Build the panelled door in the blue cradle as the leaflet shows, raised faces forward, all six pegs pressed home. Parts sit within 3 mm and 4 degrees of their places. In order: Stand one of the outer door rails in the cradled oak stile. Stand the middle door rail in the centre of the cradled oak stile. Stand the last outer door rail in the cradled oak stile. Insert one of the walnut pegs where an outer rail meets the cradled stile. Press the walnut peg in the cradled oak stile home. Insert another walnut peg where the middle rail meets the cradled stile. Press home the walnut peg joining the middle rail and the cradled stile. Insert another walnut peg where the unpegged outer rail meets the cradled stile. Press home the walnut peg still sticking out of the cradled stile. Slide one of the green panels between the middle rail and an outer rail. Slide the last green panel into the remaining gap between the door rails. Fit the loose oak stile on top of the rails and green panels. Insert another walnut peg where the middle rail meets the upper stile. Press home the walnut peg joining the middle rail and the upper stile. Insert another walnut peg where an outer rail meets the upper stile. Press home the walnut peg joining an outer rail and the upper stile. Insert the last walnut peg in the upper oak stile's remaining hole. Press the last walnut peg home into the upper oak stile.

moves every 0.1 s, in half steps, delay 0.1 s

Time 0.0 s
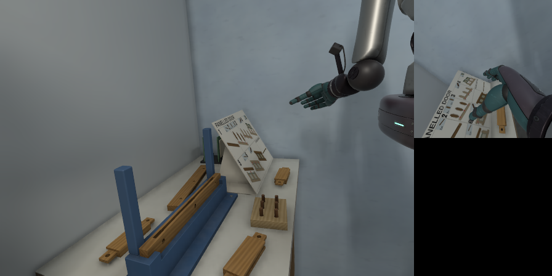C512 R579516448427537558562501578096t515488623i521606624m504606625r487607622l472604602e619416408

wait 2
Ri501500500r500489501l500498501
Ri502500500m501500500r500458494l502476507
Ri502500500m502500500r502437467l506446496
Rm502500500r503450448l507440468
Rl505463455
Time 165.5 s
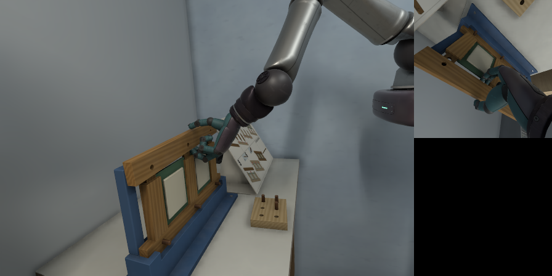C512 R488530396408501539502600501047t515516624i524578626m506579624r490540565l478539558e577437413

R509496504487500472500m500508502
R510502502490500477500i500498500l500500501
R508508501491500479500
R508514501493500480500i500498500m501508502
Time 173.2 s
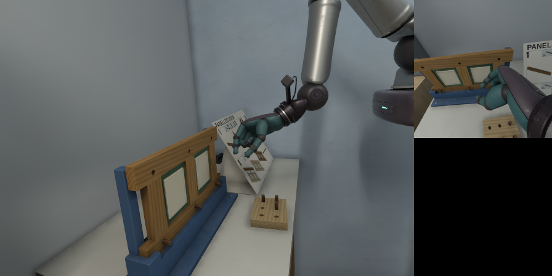C512 R520543395449573455424487564010t515529624i515565625m506543574r490540567l478539560e586426413

R522514500535460503500
R523514500535460503500
R523514500533462502500
R523514502533462502500
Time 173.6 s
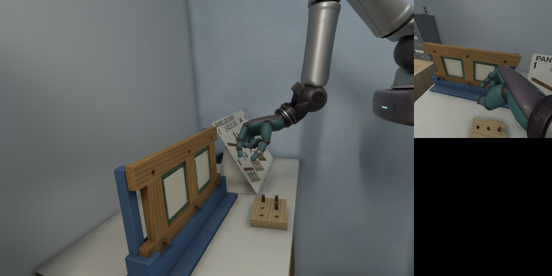C512 R523545395457580459414477545010t515529624i515565625m506543574r490540567l478539560e586426412

R523514500533462504500
R523516500535462505500
R523518500535460505500
R523518500535460505500
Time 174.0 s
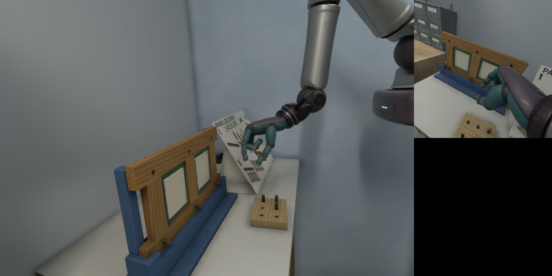C512 R527548395464587467407469519010t515529624i515565625m506543574r490540567l478539560e585427411

R523518500535460505500
R525518501533462504500
R526520499533462504500
R525520501533462504500
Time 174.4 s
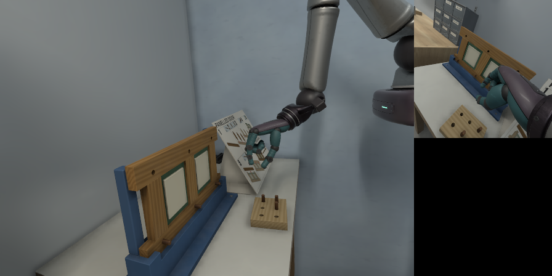C512 R530551395468591475406466496010t515529624i515565625m506543574r490540567l478539560e584428410

R525522501535460505500
R525522501535460505500
R525522501535460505500
R525522501533460504500
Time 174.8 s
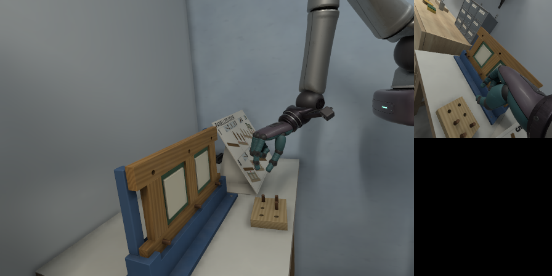C512 R533555396470594486411467469010t515529624i515565625m506543574r490540567l478539560e584429408

R525524501533460504500
R525524501532460506500
R525524501532460506500
R525524501534462506500e494514466
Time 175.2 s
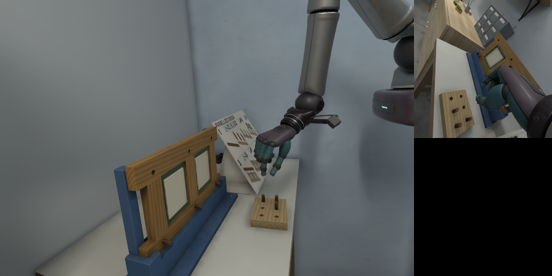C512 R537559396469595498422473443010t515529624i515565625m506543574r490540567l478539560e582431404

R525524501534462506500e495514462
R525526501534460506500e495516462
R523526502532460506500
R523526502532460506500
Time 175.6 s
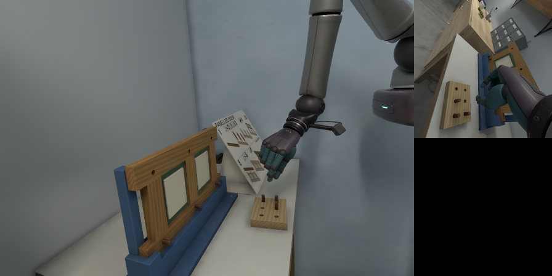C512 R541564396465593508438483424010t515529624i515565625m506543574r490540567l478539560e581433399

R520526503532460506500
R518532503532462506500
R509548505526470504500
R500562506518478503500
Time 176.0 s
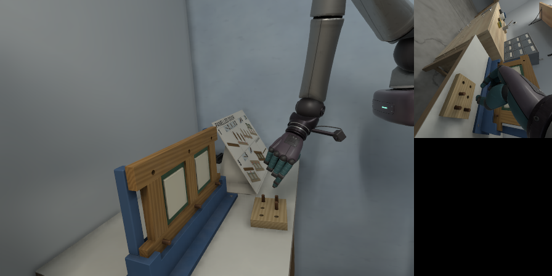C512 R543567397460591516453495412010t515529624i515565625m506543574r490540567l478539560e581435395

R498554506
R498534506
R501512503
hold
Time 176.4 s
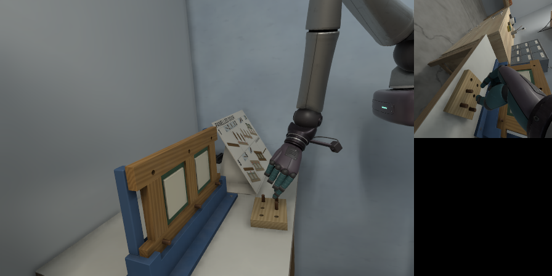C512 R542575398459589518460500408010t515529624i515565625m506543574r490540567l478539560e576443392

hold
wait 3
R504514501
R504530501501500503500
R504542501
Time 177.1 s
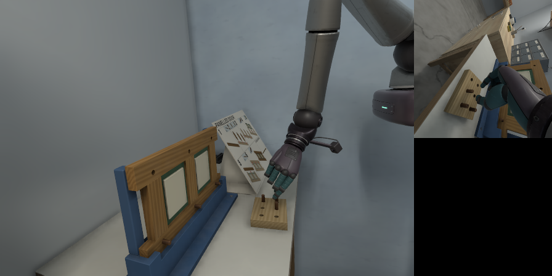C512 R542576398459589518460500409010t515529624i515565625m506543574r490540567l478539560e575445392

R504540501
R504526500
Rt500505500i500495500
R502506501
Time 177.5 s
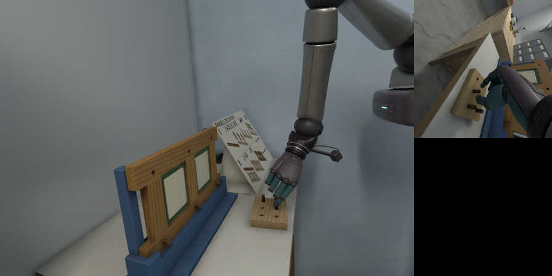C512 R543582398458589518460500409010t515529624i515565625m506543574r490540567l478539560e573450392

Ri500495500
R502502501t500504500i500495500
Ri501495500
Rt500504500i501494500
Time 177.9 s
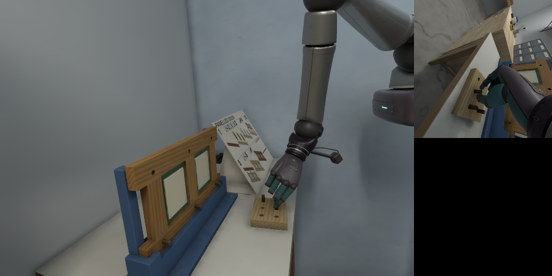C512 R542583398458589518460500409001t515534624i516558626m506543574r490540567l478539560e572451392

Rt500501500i500498500r500500499
Rt501505499i501494498m500500498r500500498l501500499
Rt501507498i501493497m500500497r500500497l501500497
Rt501509497i501492497m500500497r500500497
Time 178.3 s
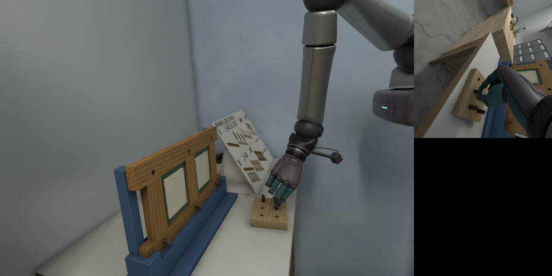C512 R543583398458589518460500408000t515535625i516556626m506543573r490540565l479539559e572451392

Rm500500497r500500497l501500497
Ri501492498m500500497r500500497
Rt501508498m500500497r500500497l500500498
Rm500500497r500500497l500500498
